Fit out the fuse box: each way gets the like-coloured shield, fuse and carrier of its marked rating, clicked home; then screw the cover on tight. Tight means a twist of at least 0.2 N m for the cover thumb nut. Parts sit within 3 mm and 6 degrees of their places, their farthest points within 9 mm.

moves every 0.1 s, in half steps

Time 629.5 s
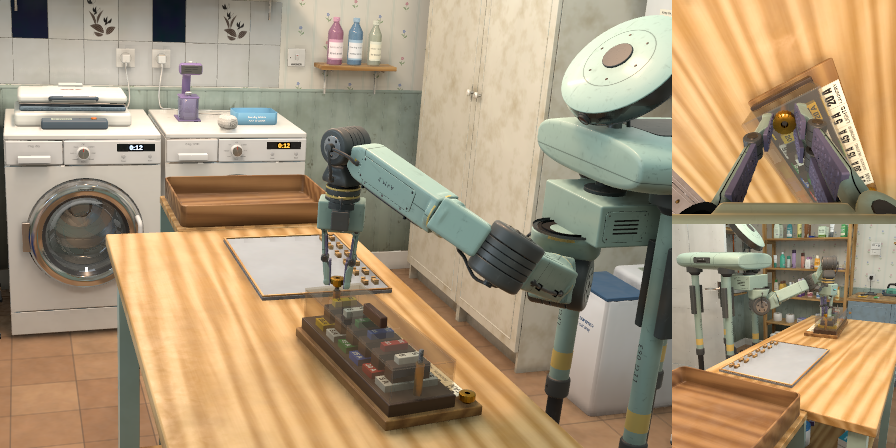C516 R512643655500600500599500483024e577612602

R502504502502612496500e498498502
R502504502502614496500e496504500
R502502502500612498500e500498500
R502502502500614498500e496504500
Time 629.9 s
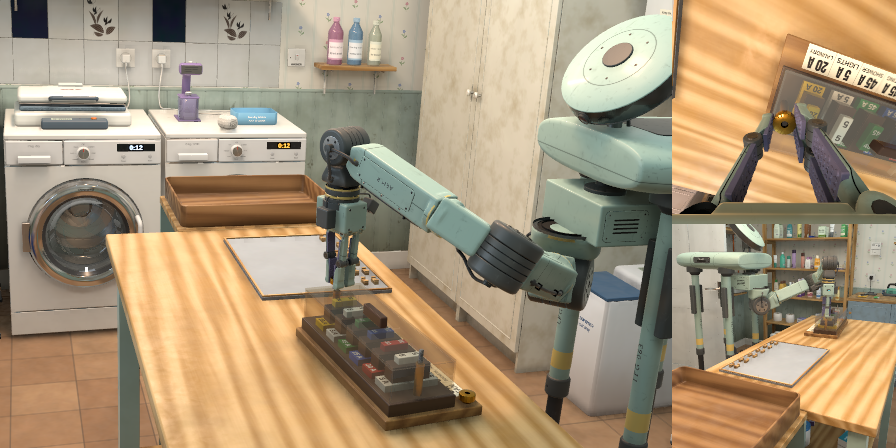C516 R512643656500600500558500418024e577612602

R502502500500610498500e500500500
R502502500500614498500e494510500
R502502500500612498500e500500500
R500502500500604498500e496504500
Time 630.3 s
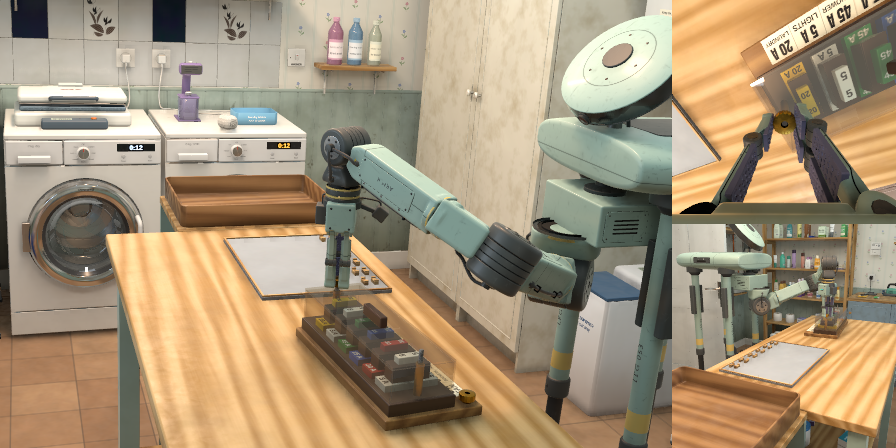C516 R512644656500600500483500401024e577613602

R500502500500566498500
R500502500500528498500
hold
R500502500500500500500
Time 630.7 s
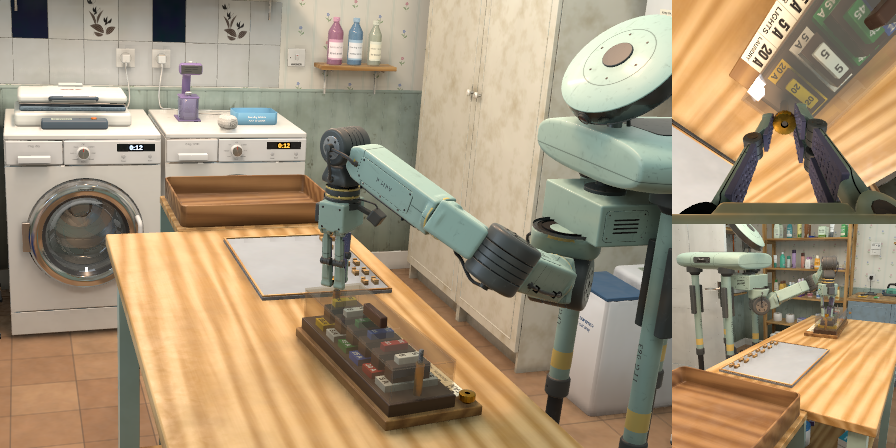C516 R512644656501600499454500411024e576614602

R500502500500490500511
R500502500500452500500
R500502500500412500500
R500500500500390500500e525454508
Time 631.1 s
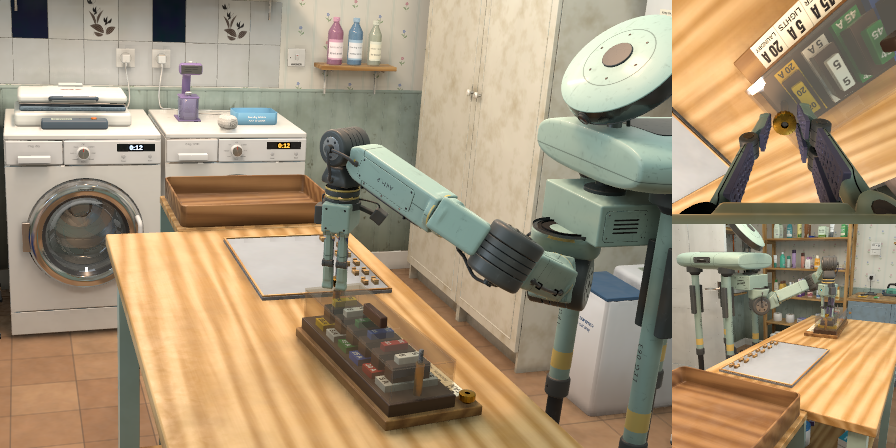C516 R512644656501600499483500401035e578611602

R500500500500384500500
R500500500498384500500
R500500500498384500500e510482505
R500498500500384502500e500502498
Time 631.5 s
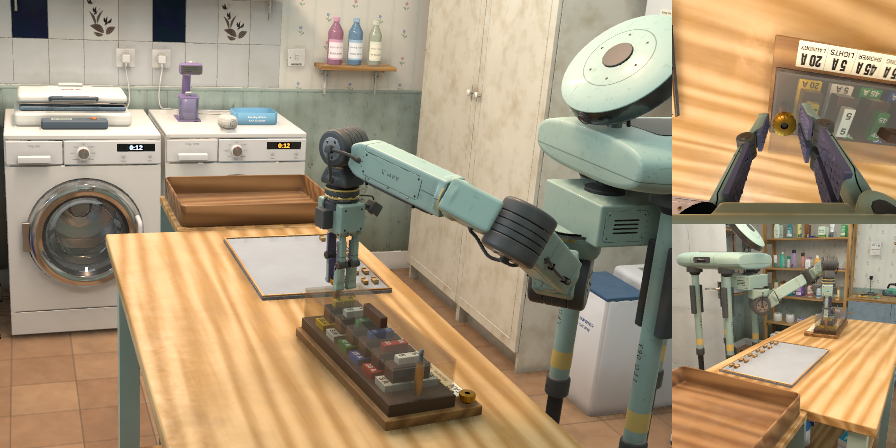C516 R512644656501600499561499421036e582603604

R500500500500384502500e502502498
R500500500500382500500e500504498
R500500500500384500500e500502500
R500500500500382500500e500504498
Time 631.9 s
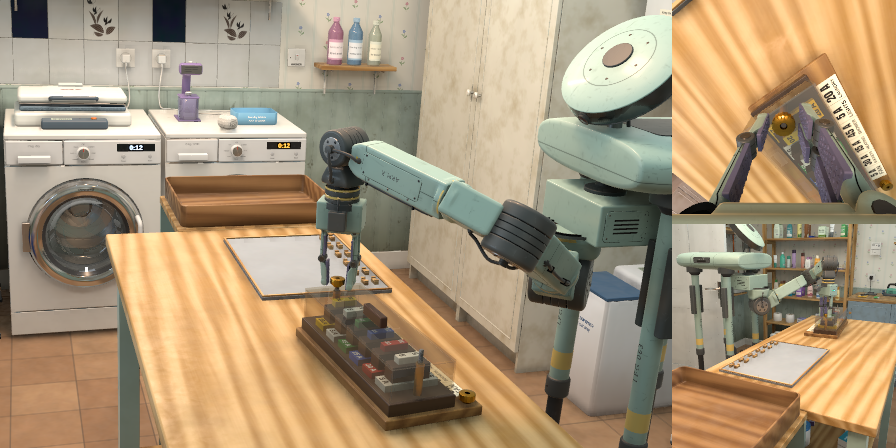C516 R512644656501600500600499490036e582604603

R500500500498384500500e500502498
R500500500498384500500e502498500
R500500500500386500500e500502498
R500500500500382500500e502500500
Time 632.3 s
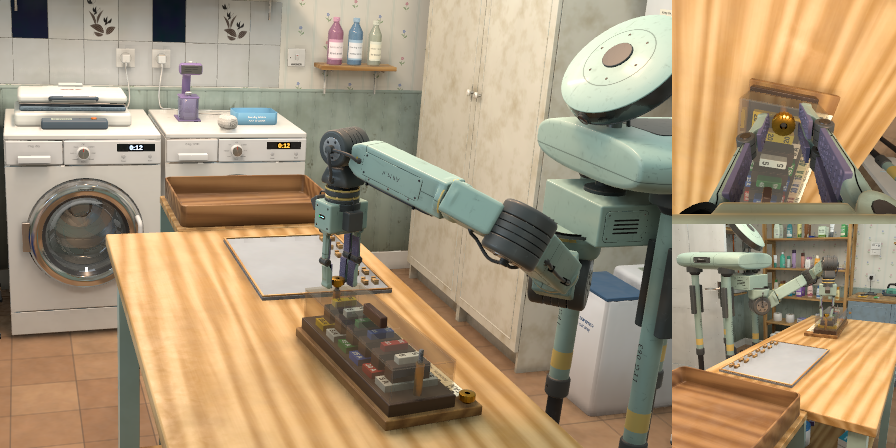C516 R512644656501600500576499565036e582604603

R500500500500382500500e500502498
R500500500498382500500e500502500
R500500500498384500500e502498500
R500500500498384500500e500504498
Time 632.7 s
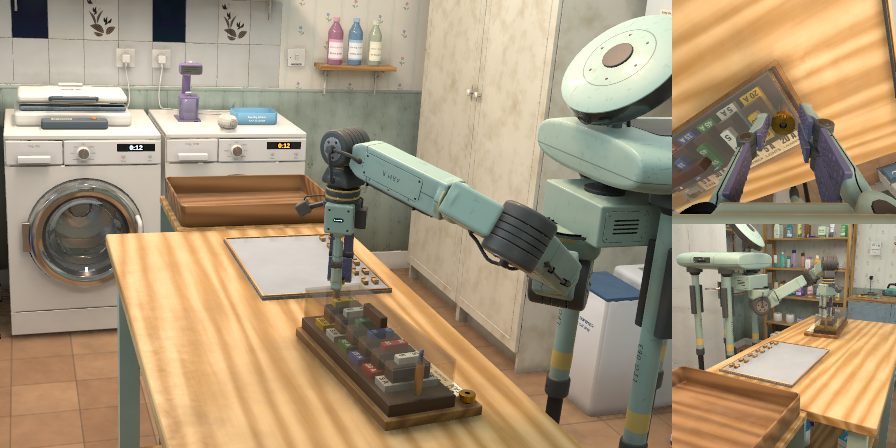C516 R512644656500600500504500600036e582604603

R500500500500382500500e502498500
R500500500500384500500e500502500
R500500500498384500500e498502500
R500500500498382500500e500498500
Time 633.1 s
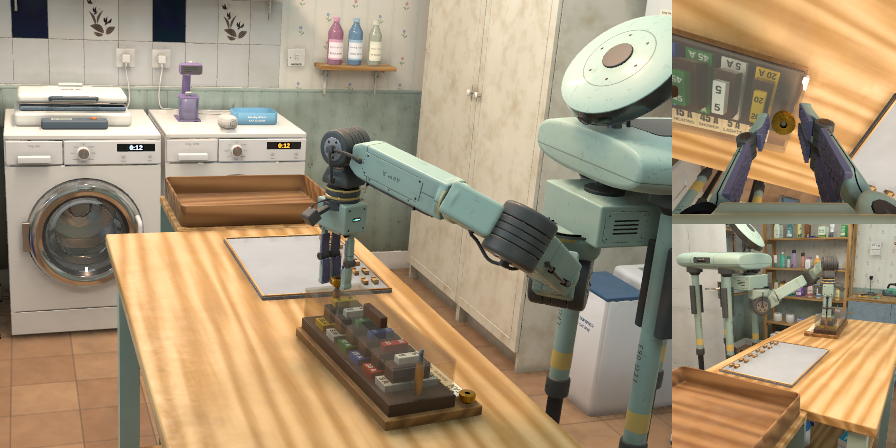C516 R512644656500600500430500571036e582604603

R500500500498382500500e498502498
R500500500500386500500e500500500
R500500500500384500500e500502500
R500500500498382500500e508484505
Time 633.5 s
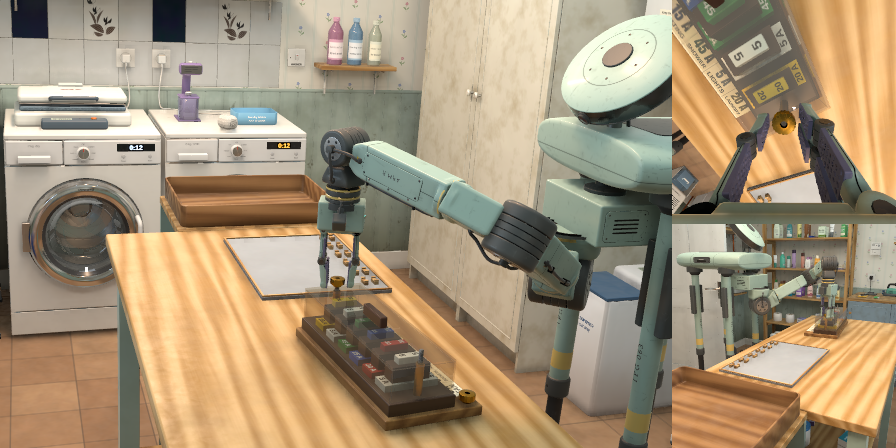C516 R512644656500600500400500497036e582604603

R500500500498398500481
R500500500500476500500
R500500500502558500500
R500500500502606500500
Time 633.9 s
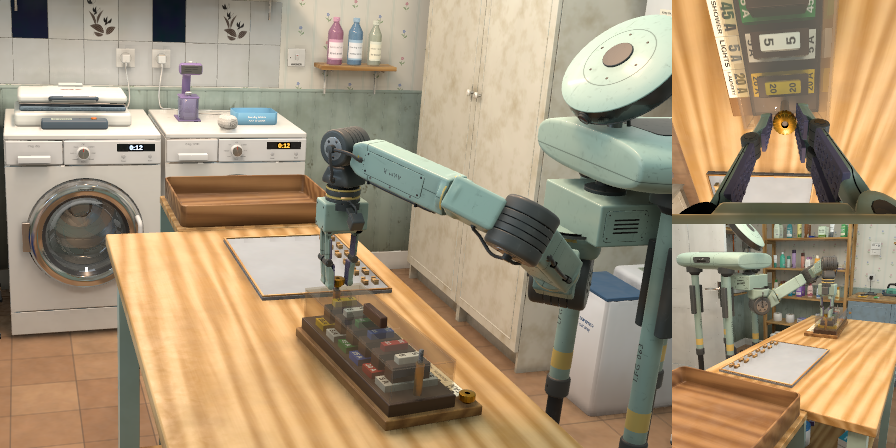C516 R512644656500600500403500475026e582603604

R500500500500616500500e475550486
R500500502500618500500
R500500502502616500500
R500500502502614500500e492518497
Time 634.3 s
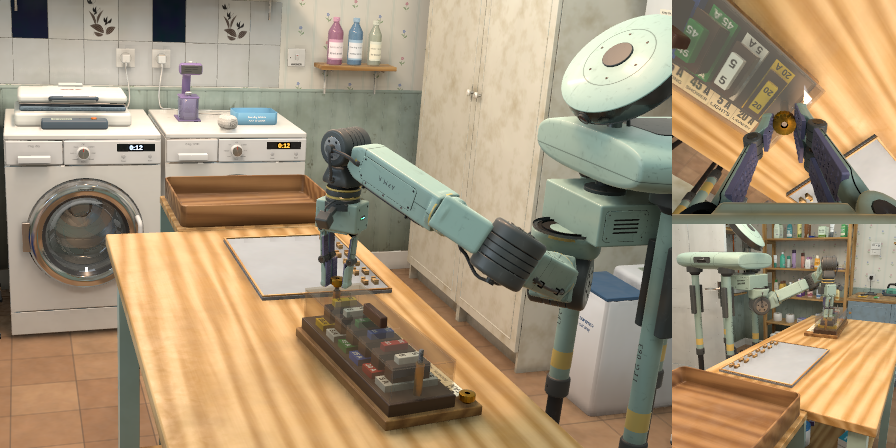C516 R512644655500600500416500554024e577612601

R500500502502614500500e504496500
R500500502502616500490e502496502
R500500502502616500500e498500502
R500500502502618500500e496504500
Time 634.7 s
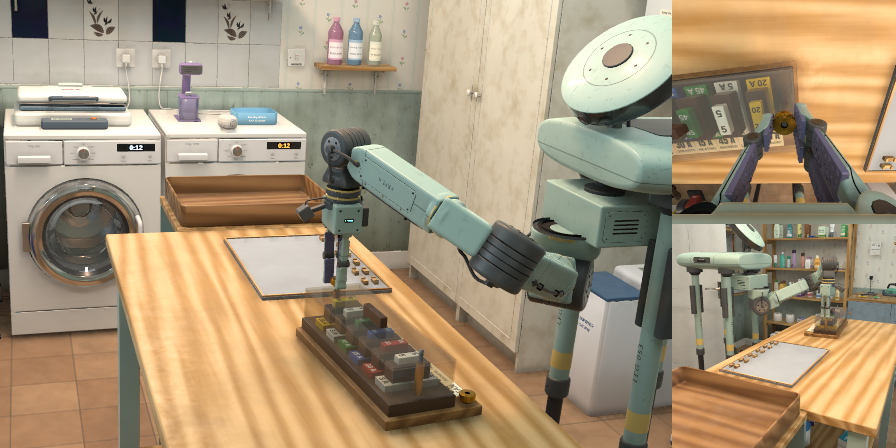C516 R512644655500600500480500598024e578612601

R500500502502618500500e500494502
R500500502502616500500e496504500
R500500502502618500500e500498502
R500500502502616498500
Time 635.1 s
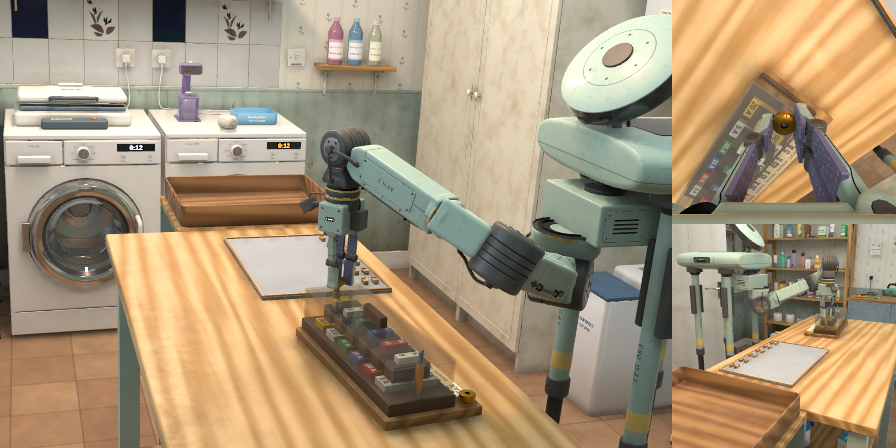C516 R512644655500600500558500581024e577612601

R500500502502618498500e498498502
R500500502502616498500e500498500
R502498502502616500500e504490502
R502498502502616500500e498502500
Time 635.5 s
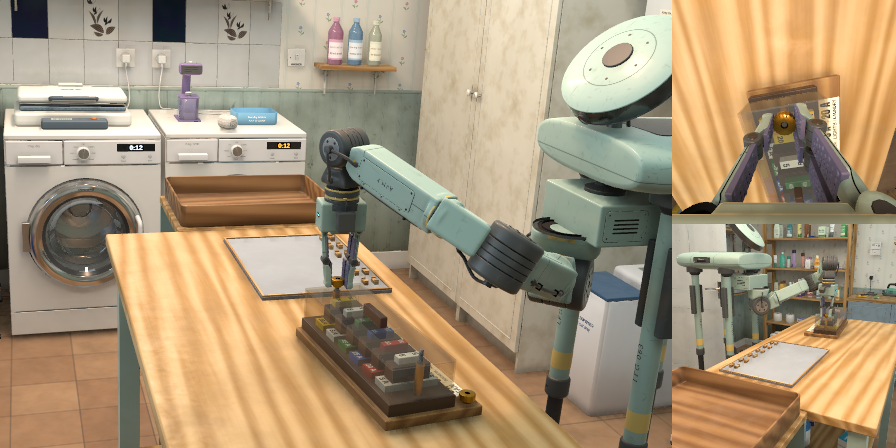C516 R512644655501600500599499513024e577612602

R502498502502618500500e500500500
R502498502502616498500e500496502
R502498502500618498500e498498502
R502498502500616498500e498498502
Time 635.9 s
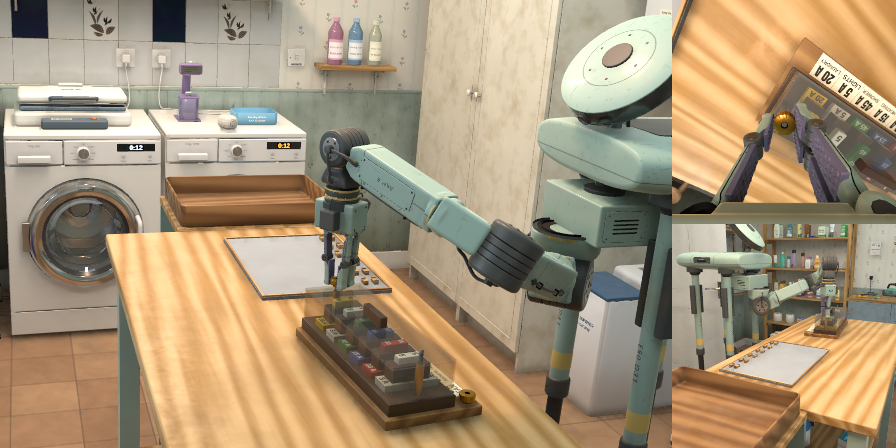C516 R512644656501600500577499436024e577612602

R502498500502616498500e498502500
R502498500502620498500e500498500
R500498500500618498500e496504500
R500498500500616500500
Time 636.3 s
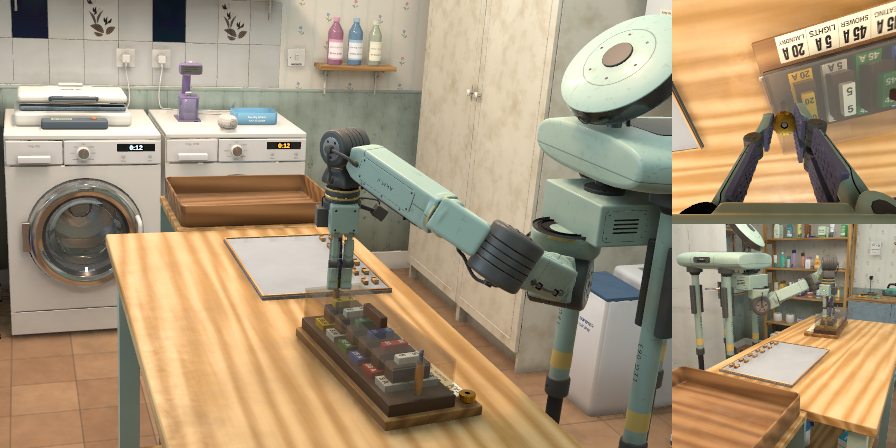C516 R512644656501600499506499400024e577612602

R500498500500610500500e488520499
R500498500500572498500
hold
Re502494502
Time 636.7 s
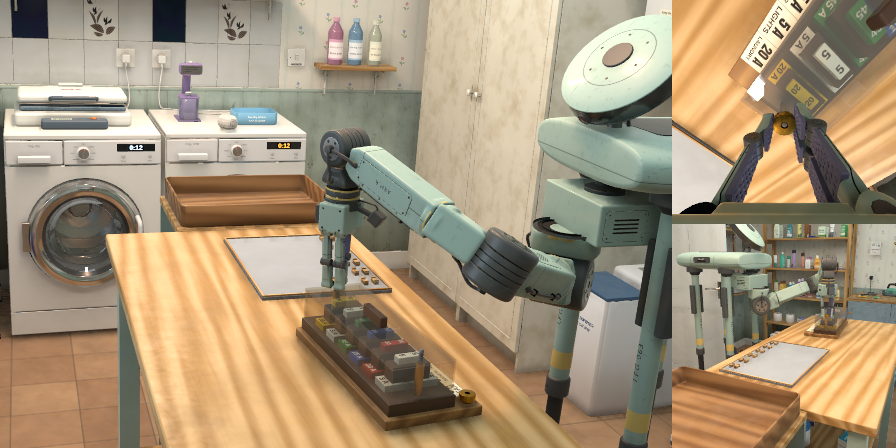C516 R512644656501600499455499411024e575616601

R500498500500500500500
hold
R500498500500492500511
R500498500500454500500
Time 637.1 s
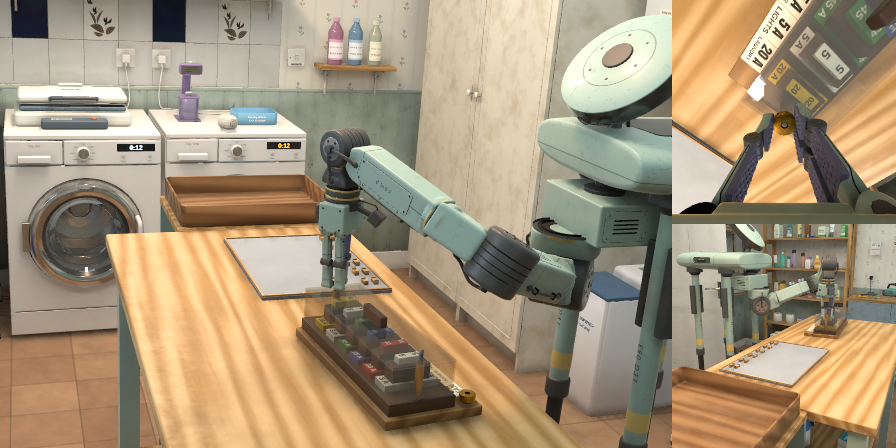C516 R512644656501600499456500410025e576615601

R500498500500412500500
R500498500500388500500
R500500500500386500500e527452508
R500500500498386500500
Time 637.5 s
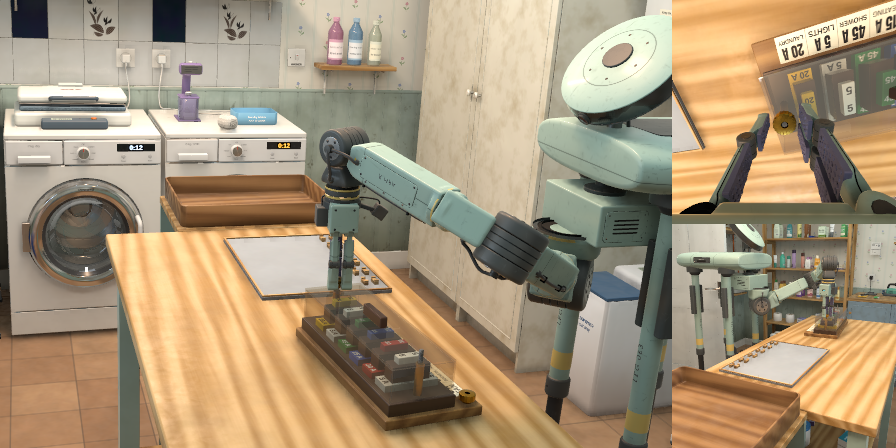C516 R512644656501600500525500403035e580607603

R500500500498386500500e514476505
R500500500500384502500e506494502
R500500500500384502500e502504498
R500500500500386500500e500504498
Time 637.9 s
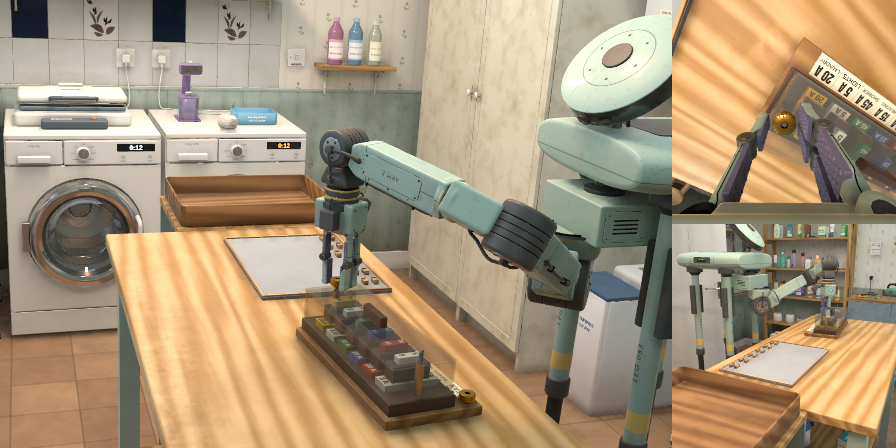C516 R512644656501600500587499451035e582604603

R500500500500384500500e500500500
R500500500500382500500e498504498
R500500500498384500500e500500500
R500500500498386500500e500500500
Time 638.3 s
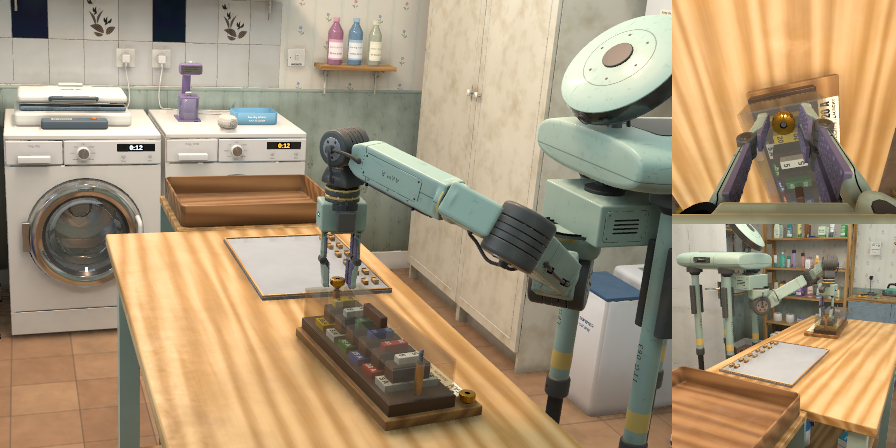C516 R512644656501600500595499531035e582604603

R500500500500384500500e500502498
R500498500500384500500e502500498
R500500500500384500500e500504498
R500500500498384500500e502500500
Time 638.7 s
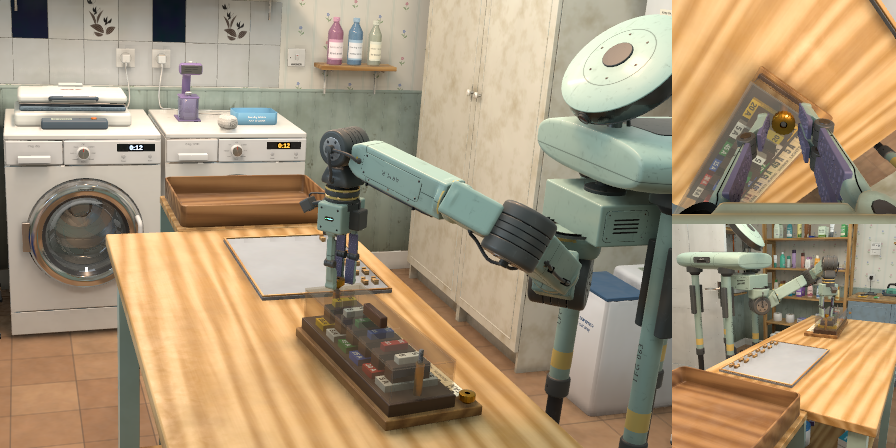C516 R512644656501600501543499590035e582604603

R500500500498384500500e500502500
R500500500498382500500e500500500
R500500500500382500500e502498500
R500500500500386500500e504496500
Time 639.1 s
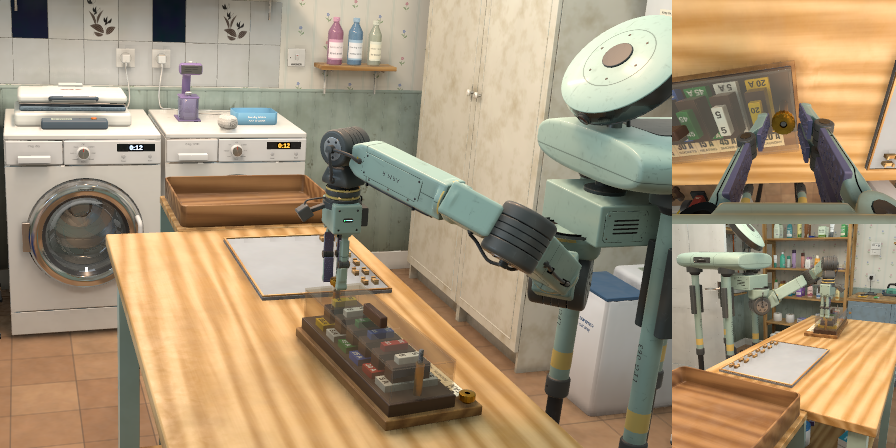C516 R512644656500600500463500593035e582604603

R500500500498384500500e504492502
R500500500498382500500e500500500
R500500500498382500500e502498500
R500500500500384500500e500502500
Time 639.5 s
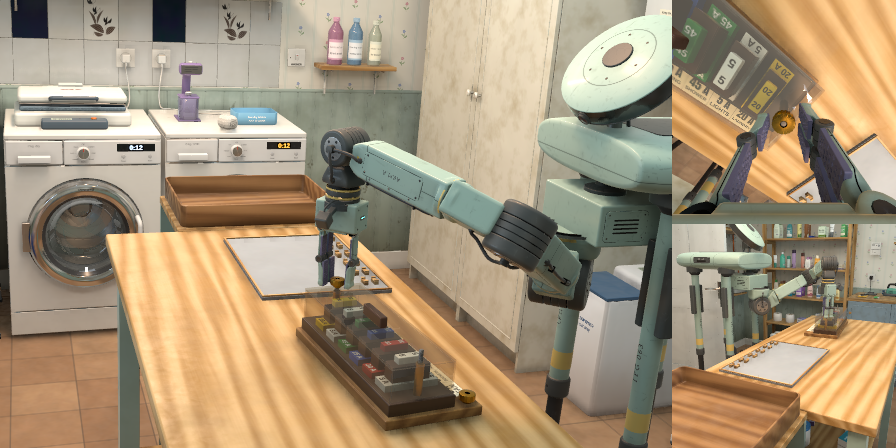C516 R512644656500600500407500536035e582603603

R500500500498384500500e498502500
R500500500498382500500e500498502
R500500500498398500481
R500500500500474500500
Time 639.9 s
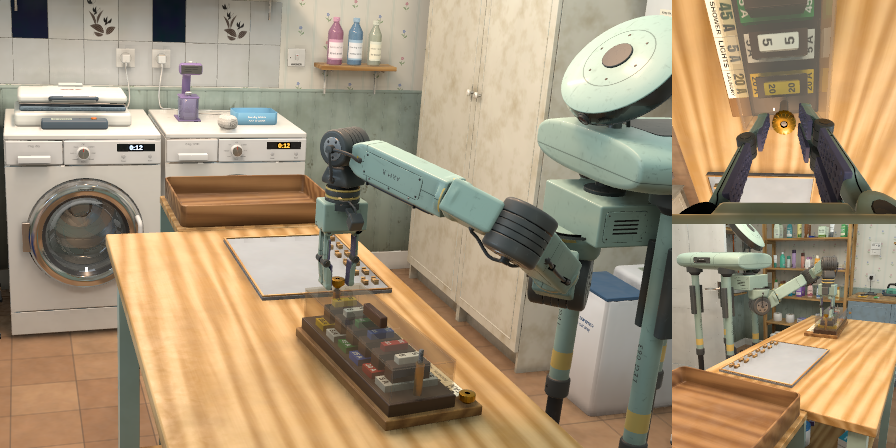C516 R512644656501600499409500459035e583602604

R500500500502560500500
R500500500502606500500e477548484
R500500500502616500500
R500500502500616500500
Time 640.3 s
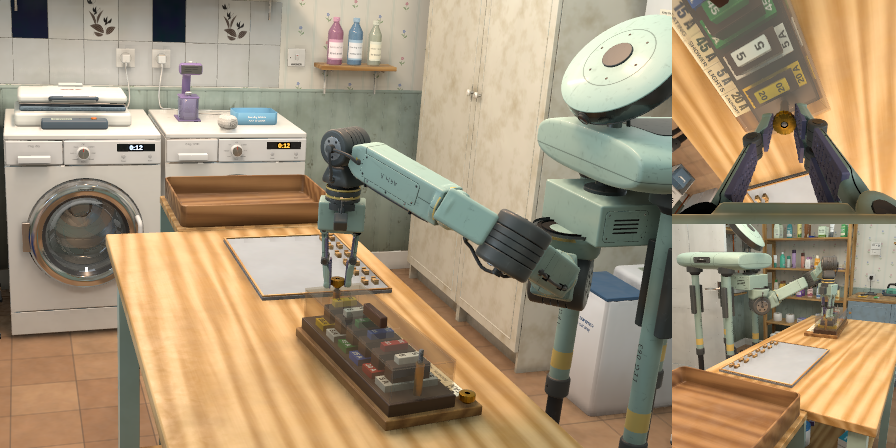C516 R512644655500600500401500514025e579609602

R500500502500618500500e488522497
R500500502502618500500e492516499
R500500502502618500500e500502500
R500500502502616500500e498502500
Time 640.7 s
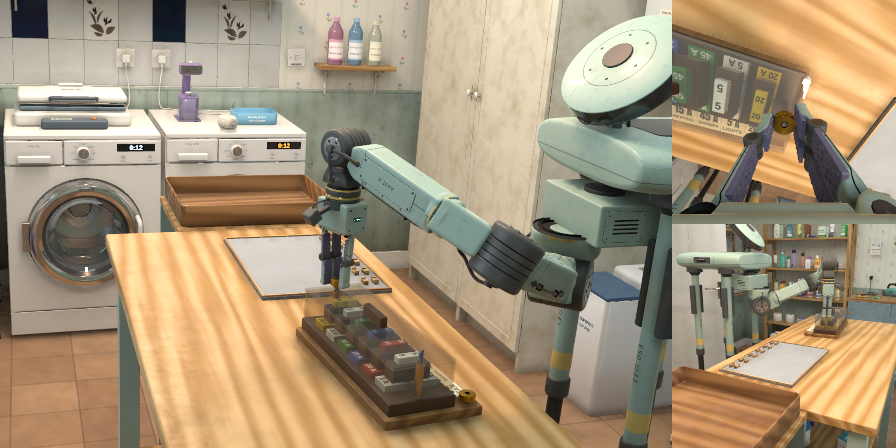C516 R512644655500600500443500582024e577612601

R500500502502616500500e502496500
R500500502502616500500e496504500
R500500502502618498500e500500500
R500500502502616498500e496506500
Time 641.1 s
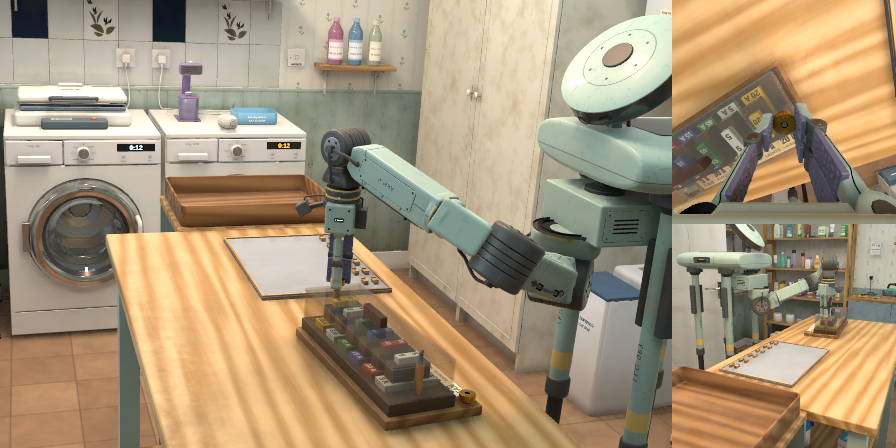C516 R512644655500600500522500597024e577612601

R500500502502614500500e498502500
R500500502502616500500e502496500
R502500502502616498500e500498500
R502500502502616498500e500500500
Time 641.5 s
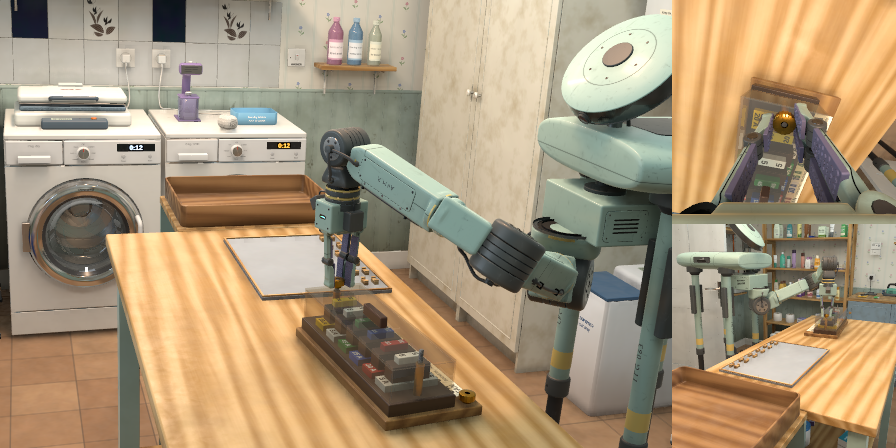C516 R512644655500600500586500552024e577612601

R502500502502618498500e496506500
R502500502502616498500e502496502
R502500502502616498500e496504500
R502500502502616498500e498498502
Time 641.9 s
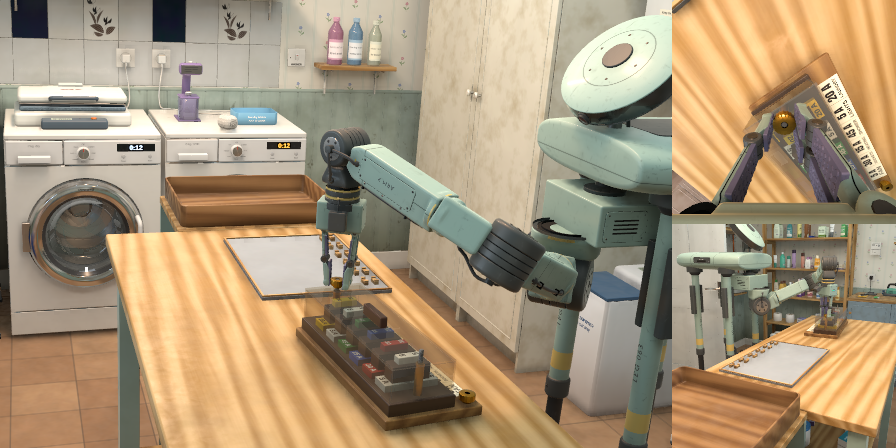C516 R512644656500600500596500471024e577612602

R502500500502616498500e494506500
R500500500500616498500e498498502
R500500500500618498500e496500502
R500498500500618498500e502494502
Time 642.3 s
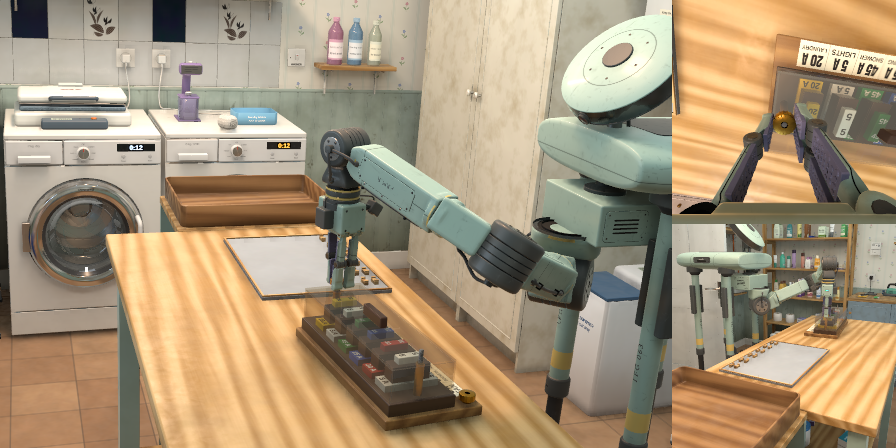C516 R512644656500600500544500410024e577612602

R500498500500616498500
R500498500500616498500e494508500
R500498500500608498500e496504500
R500498500500570500500
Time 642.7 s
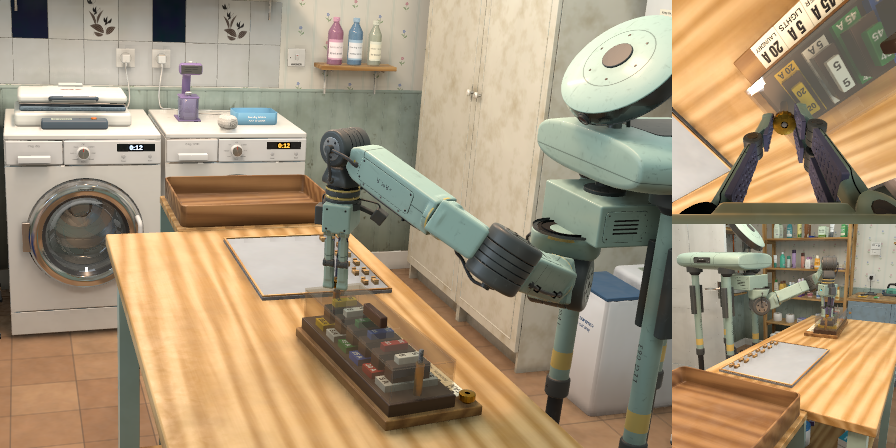C516 R512644656501600499466499406024e576614601

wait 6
R498496502
hold
hold
R500500500
hold
hold
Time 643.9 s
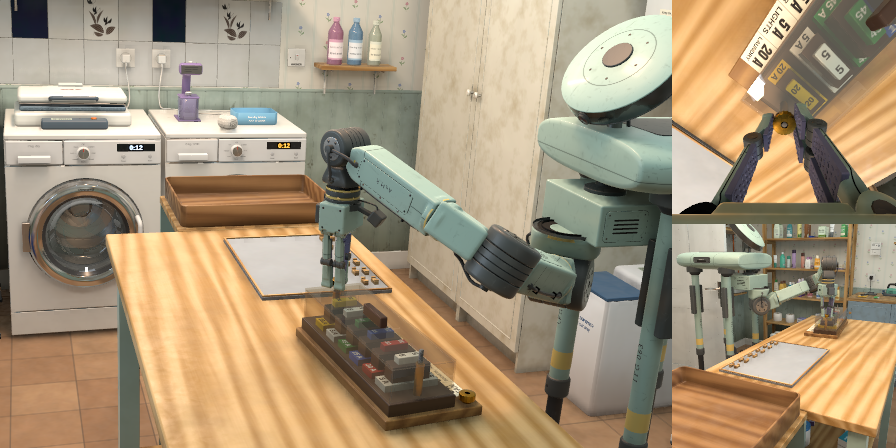C516 R512644656501600499455499411024e576614601

hold
R500498502500456500511
R498496502500410500500
R498496502500386500500
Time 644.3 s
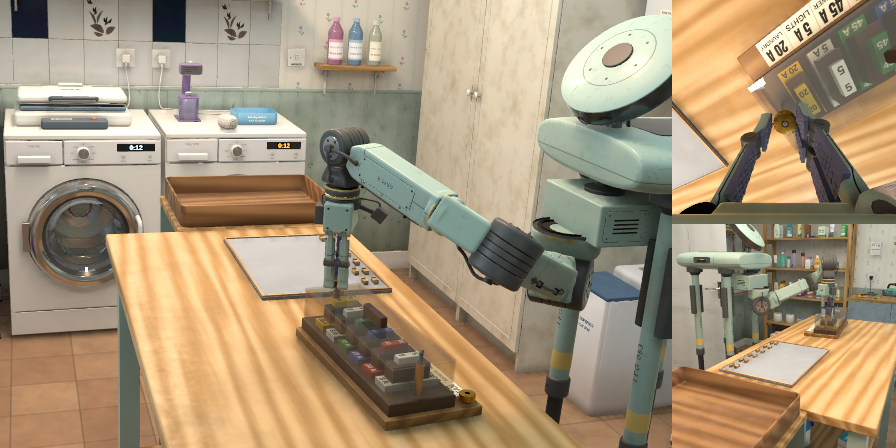C516 R512644656501600499493499400032e577611602

R500498500500384500500e527452510
R502500498498382500500
R502500498498382500500e514478505
R500500500500384502500e500504498
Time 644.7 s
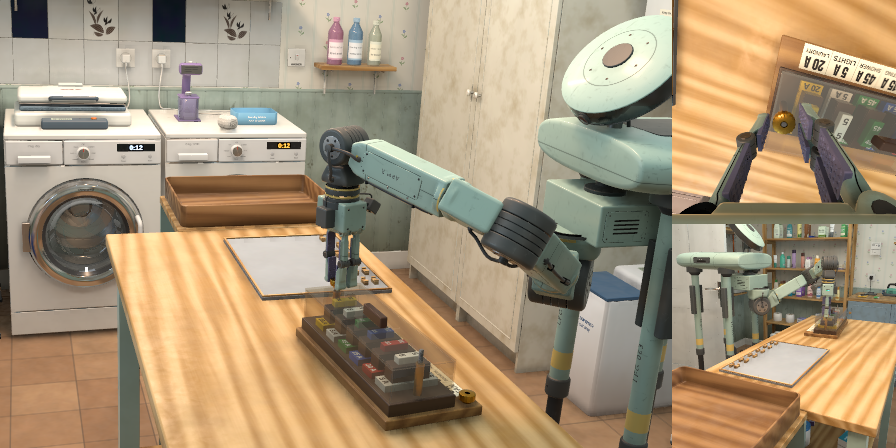C516 R512644656501600499569499427035e582603604

R498502500500384502500e500504498
R500500500500386500500e502496500
R500498502500384500500e504492502
R500500500500384500500e500502498
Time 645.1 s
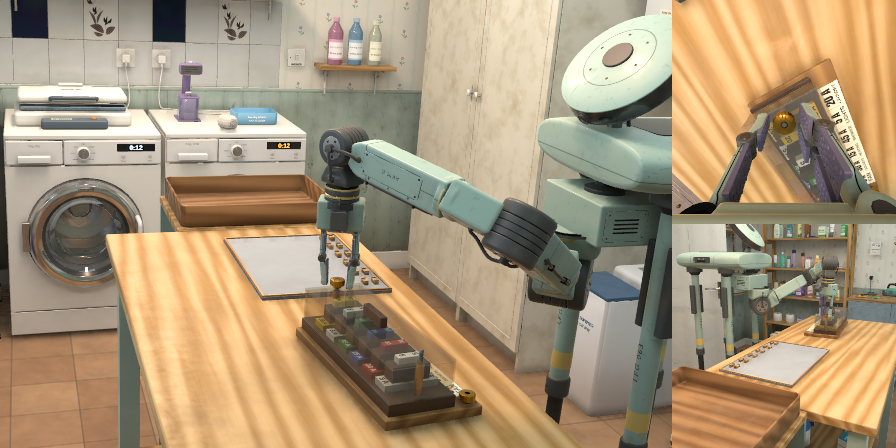C516 R512644656501600500600499501035e582603604

R500500500498386500500e502500500
R500500500498384500500e500500500
R500500500498384500500e500502498
R500500500500384500500e502500498
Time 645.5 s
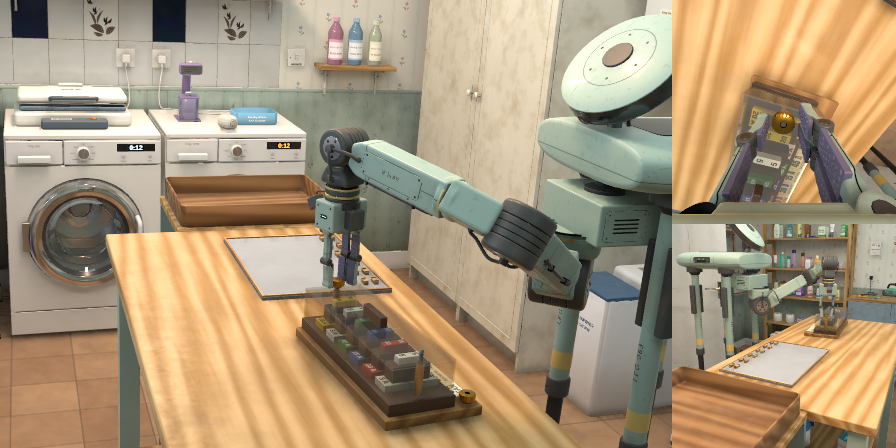C516 R512644656501600500568499573035e582603604

R500500500500384500500e500504498
R500500500500382500500e502500500
R500500500498386500500e502500500
R500500500498386500500e500500500
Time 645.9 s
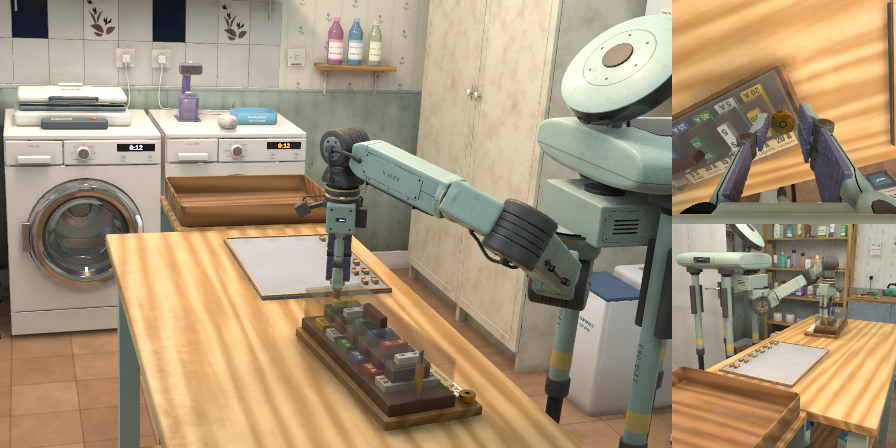C516 R512644656501600500493500600035e582603603

R500500500498384500500e502498500
R500500500500382500500e500502498
R500500500500382500500e502498500
R500500500498382500500e500502500
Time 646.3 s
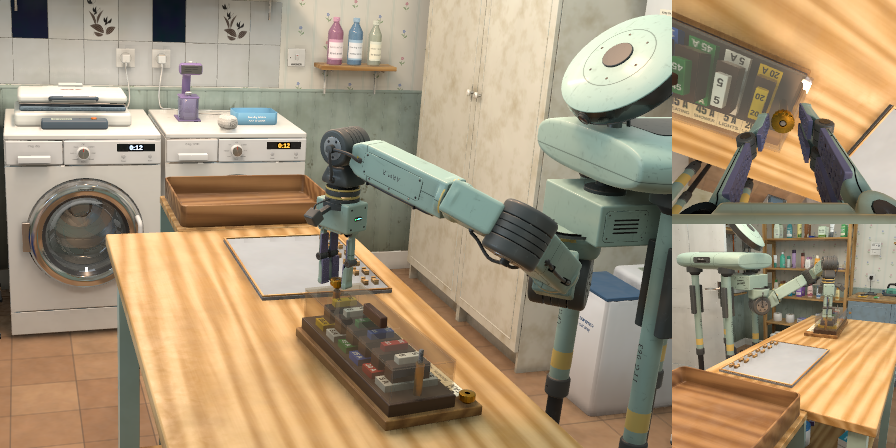C516 R512644656500600500422500563035e582603603

R500500500498382500500e498502500
R500500500498384500500e500498500
R500500500500386500500e498502500
R500500500500382500500e504492504
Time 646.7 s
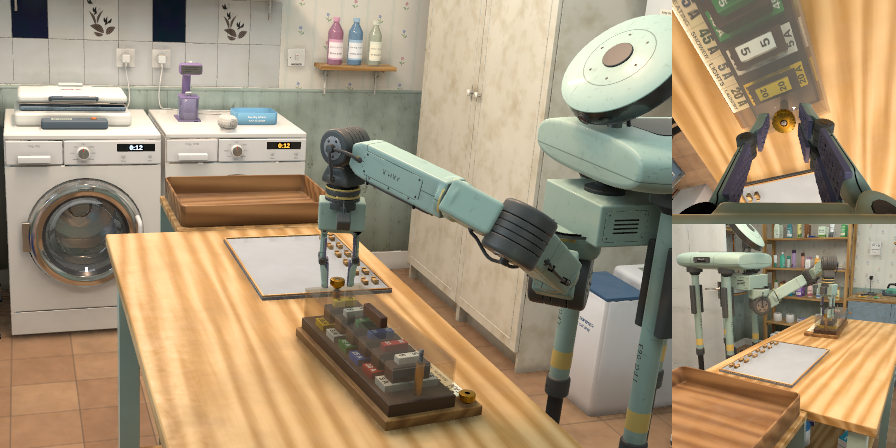C516 R512644656500600500401500486035e582603604

R500500500500398500481
R500498500498474500500
R500500500500560500500
R500502500502606500500e475550484
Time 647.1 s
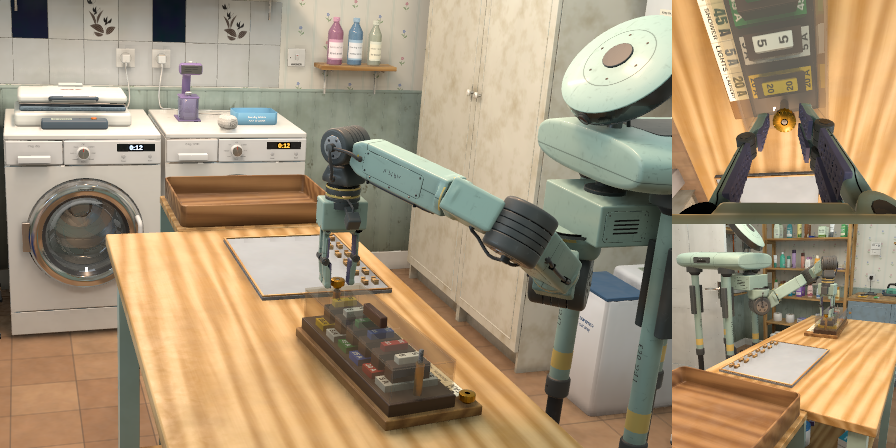C516 R512644656500600500401500484034e582603604

R500502498502618500500
R500500500500616500500
R498500500500616500500e484526497
R498500500500616500500e490514499
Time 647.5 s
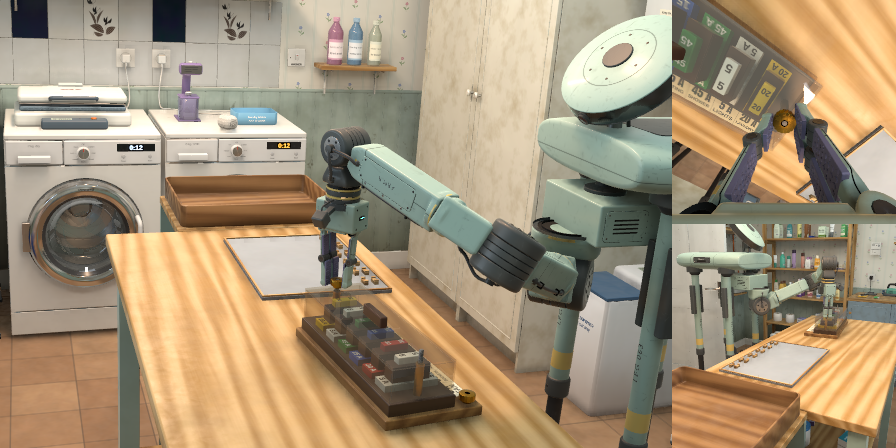C516 R512644656501600500421500561025e578612602

R498500502500614500500e498502500
R498500502502618500500e498502500
R498500502502616500500e504494502
R498500502502616500500
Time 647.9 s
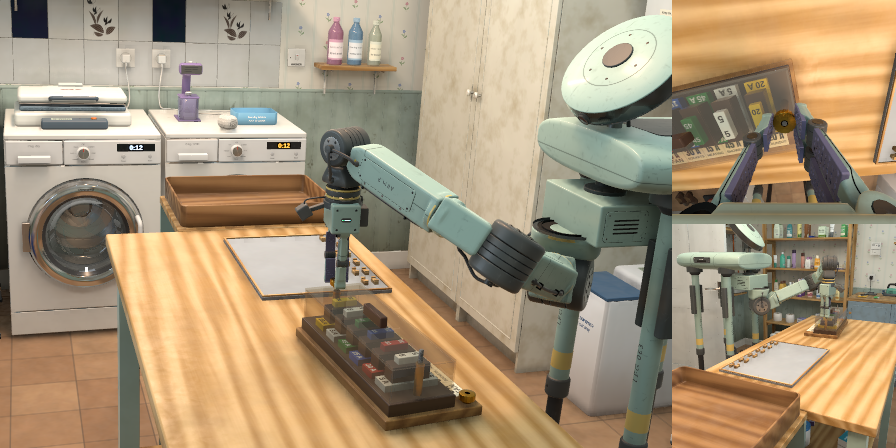C516 R512644655501600500491500600025e577612601

R498498502502618502500e500498500
R498498504502618500500e498504498
R498498504502616500500e502494502
R498498504502618500500e498500502
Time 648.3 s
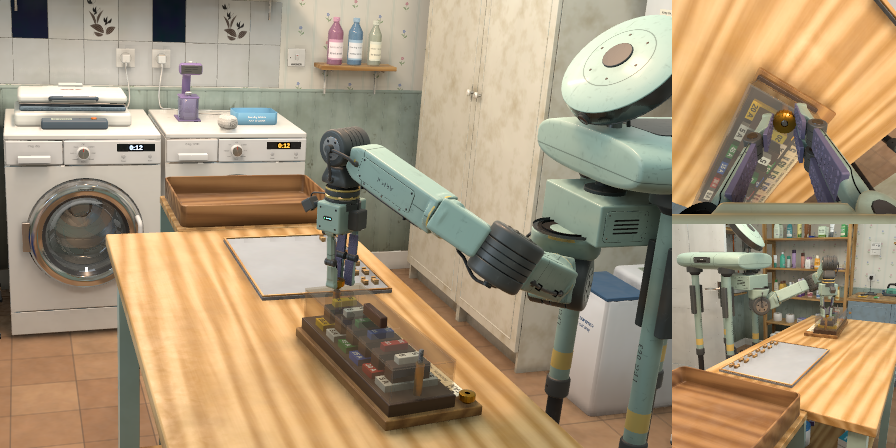C516 R512644655501600500567500574025e577613601

R500498504502616500500e502494502
R500498504502614500500e496502500
R500498504502618498500e498500500
R500498504502618498500e500494502
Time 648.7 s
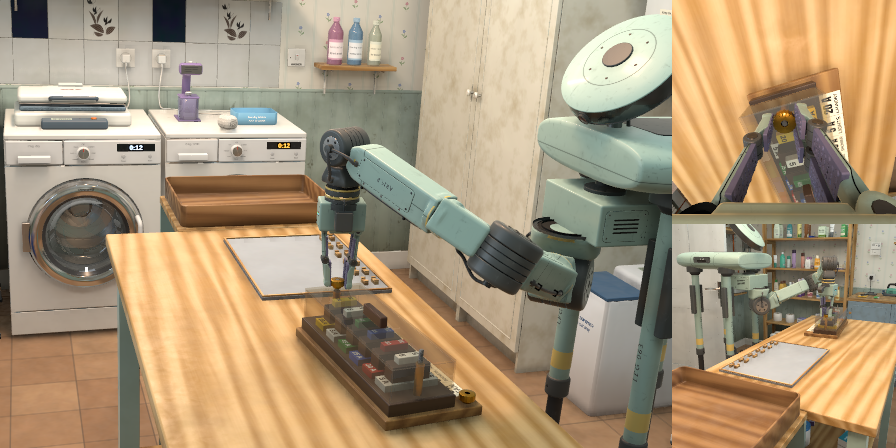C516 R512644655500600499600500503025e577613602

R500498504502616498500e500496502
R502498504502618498500e500498502
R502498504502616498500e496504500
R502498502502616498500e496500502
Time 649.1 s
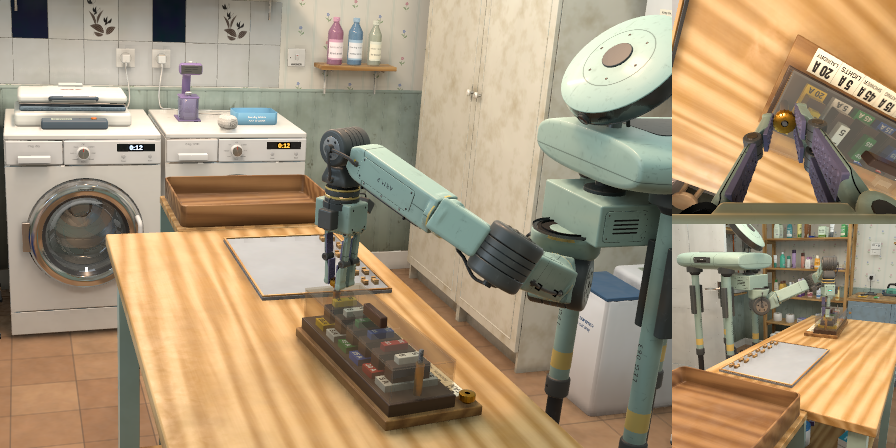C516 R511644655500600499570499428025e577612602

R502498502502616498500e496500502
R502498502500616498500e502490504
R502498502500616498500e496500502
R502498502500618498500
